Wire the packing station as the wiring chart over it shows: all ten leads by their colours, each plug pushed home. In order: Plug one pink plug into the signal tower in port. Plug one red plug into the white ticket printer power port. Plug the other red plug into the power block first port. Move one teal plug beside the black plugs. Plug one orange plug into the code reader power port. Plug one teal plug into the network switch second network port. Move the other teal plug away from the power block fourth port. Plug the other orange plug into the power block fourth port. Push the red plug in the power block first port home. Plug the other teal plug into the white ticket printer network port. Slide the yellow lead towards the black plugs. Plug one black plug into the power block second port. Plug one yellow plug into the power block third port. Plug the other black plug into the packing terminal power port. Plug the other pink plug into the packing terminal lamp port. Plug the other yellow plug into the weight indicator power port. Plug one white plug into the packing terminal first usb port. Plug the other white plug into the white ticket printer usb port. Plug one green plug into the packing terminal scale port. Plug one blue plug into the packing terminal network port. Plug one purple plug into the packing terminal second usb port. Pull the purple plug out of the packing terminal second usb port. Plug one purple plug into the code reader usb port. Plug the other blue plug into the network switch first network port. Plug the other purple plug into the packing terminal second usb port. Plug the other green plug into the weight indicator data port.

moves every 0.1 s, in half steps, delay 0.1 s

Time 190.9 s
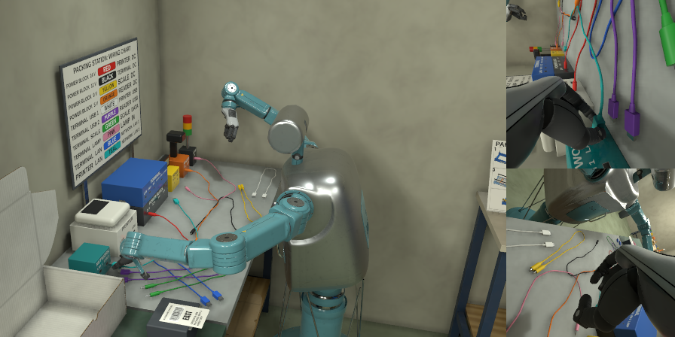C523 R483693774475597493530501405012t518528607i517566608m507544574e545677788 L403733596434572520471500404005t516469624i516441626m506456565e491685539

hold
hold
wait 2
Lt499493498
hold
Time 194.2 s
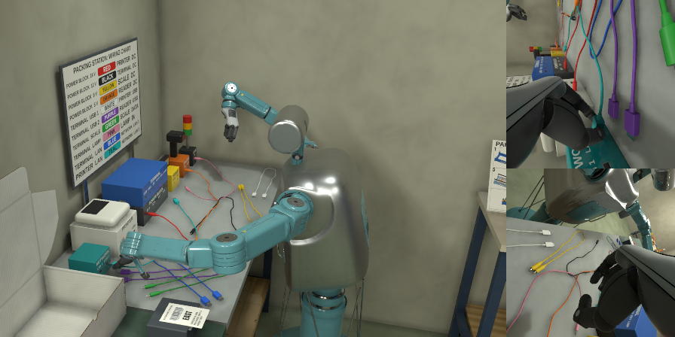C523 R483693774475597493530501405012t518528607i517566608m507544574e545677788 L403733596434572520471500404005t515468624i516441626m506456565e491685539

hold
hold
hold
hold
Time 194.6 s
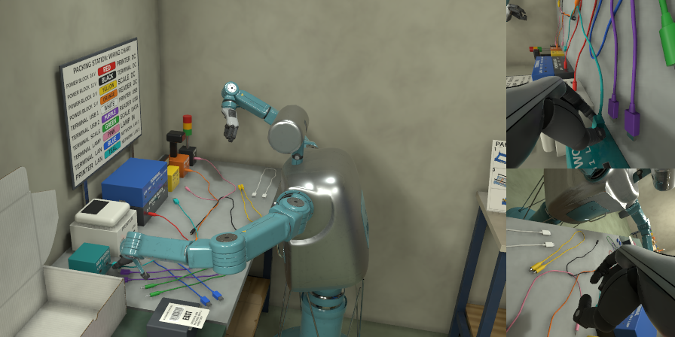C523 R483693774475597493530501405012t518528607i517566608m507544574e545677788 L403733596434572520471500404005t515468624i516441626m506456565e491685539

hold
hold
hold
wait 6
L495498497503500497500
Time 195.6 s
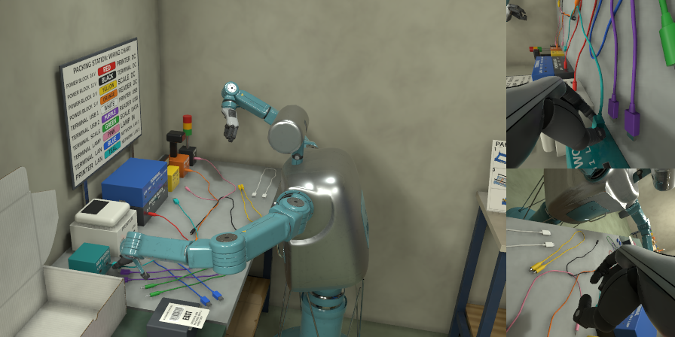C523 R483693774475597493530501405012t518528607i517566608m507544574e545677788 L403733596434572520471500404005t515468624i516441626m506456565e491685539

L493498495505498497500
L491498498506498499500
L494498501
L494500501
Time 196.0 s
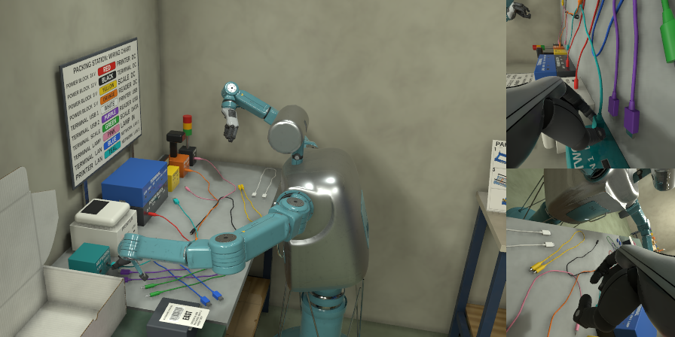C523 R483693773475597493530501405012t518528607i517566608m507544574e545677788 L402733595435573521472503404005t516468624i516441626m506456565e490685540

L494502501
L494502501502496500500
L495500503504492499500
hold
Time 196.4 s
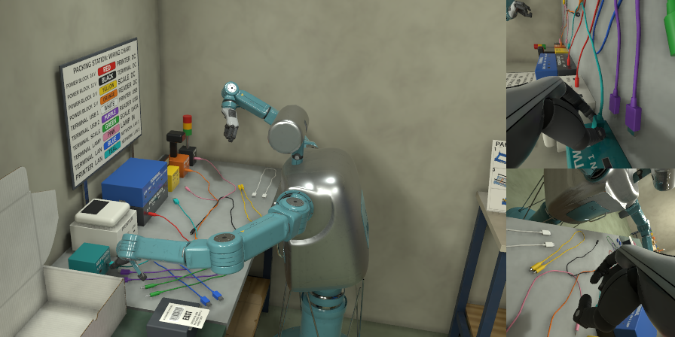C523 R483693774475597493530501405012t518528607i517566608m507544574e545677788 L401733596435573522473504404005t516468624i516441626m506456565e489685540

hold
Lt501493499i501508498
Lt501491498i501510497m500499499
L496500499t501487496i502514495
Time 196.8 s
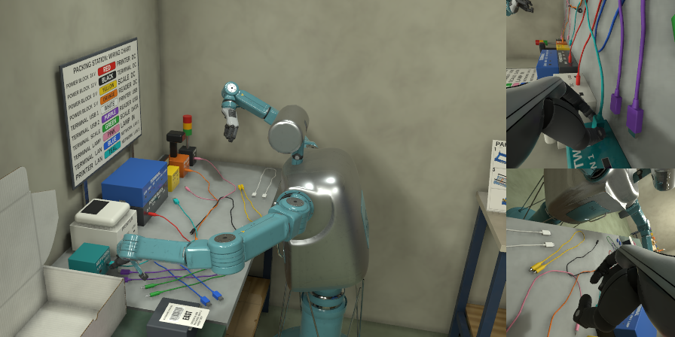C523 R483693773475597493530501405012t518528607i517566608m507544574e545677788 L401733596434573521475505403005t516468624i516441626m506456565e489685540

L491500498500506500500t502477491i504525489
L487500497500512500500t504465483i507536480
L485500497500512500500t504463481i508539477
L485502499500508502500m500500499
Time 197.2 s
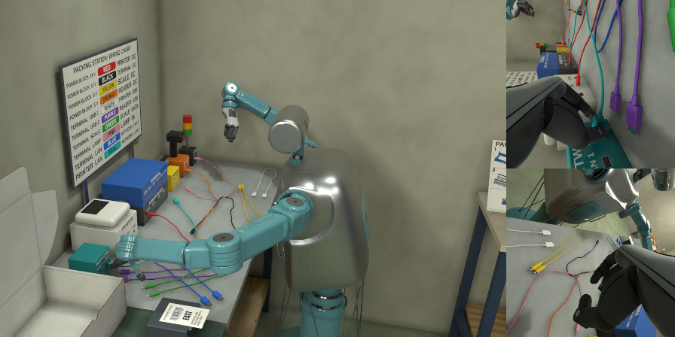C523 R483693773475596493530501405012t518528607i517566608m507544574e545677788 L400733596436573524471505404003t517466623i517441626m506455564e488686541

L486500501500504502500
L482500502500504502500
L480502500500504500500
L478502501500504502500
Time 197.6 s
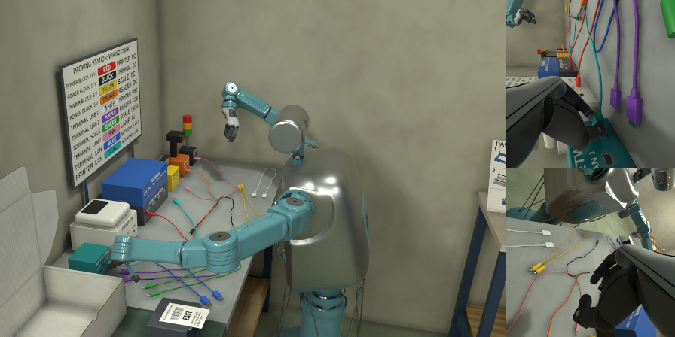C523 R484693773475596493530501405012t518528607i517566608m507544574e545677788 L399733596437573527466506406002t518465623i516441626m506455563e485687544

L474502502500504502500
L472502502
hold
hold
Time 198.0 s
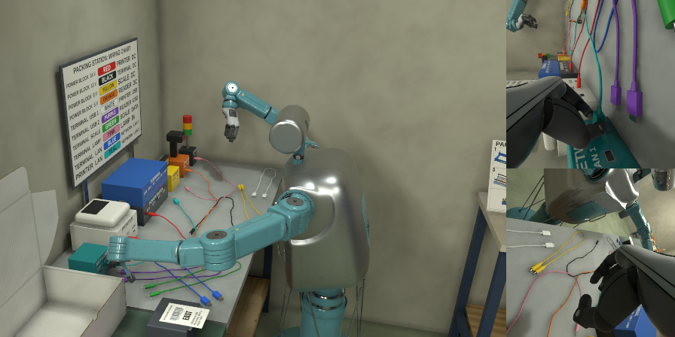C523 R484693773475596493530501405012t518528607i517566608m507544574e545677788 L397732596438573530463506407001t522463622i516439626m506455563e483687546

hold
L490504500t499483493i504523491
L500504498t499500500i500501500
L500504500500500502500t500501500i500499500
